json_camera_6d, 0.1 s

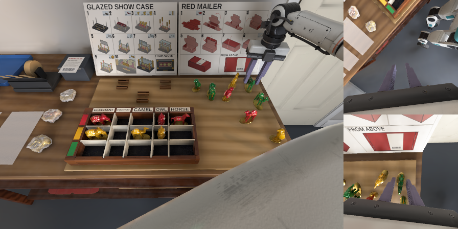R 346 -149 700, 0 61 79, 99 12 -10, 37. L -455 170 219, 0 61 79, 80 47 -36, 32. Base. Head -25 53. Camera 518, 0 -61 -80
{"right": {"position": [0.346, -0.149, 0.700], "rotation": [0.158, -0.785, 0.599, 0.987, 0.125, -0.098], "gripper": 0.037}, "left": {"position": [-0.455, 0.170, 0.219], "rotation": [0.595, -0.638, 0.488, 0.803, 0.474, -0.360], "gripper": 0.032}, "base": [0.000, 0.000, 0.000], "head": [-0.438, 0.919]}

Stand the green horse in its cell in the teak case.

{"right": {"position": [0.347, -0.149, 0.700], "rotation": [0.158, -0.785, 0.599, 0.987, 0.124, -0.098], "gripper": 0.000}, "left": {"position": [-0.455, 0.170, 0.219], "rotation": [0.595, -0.638, 0.488, 0.804, 0.474, -0.360], "gripper": 0.032}, "base": [0.000, 0.000, 0.000], "head": [-0.435, 0.919]}
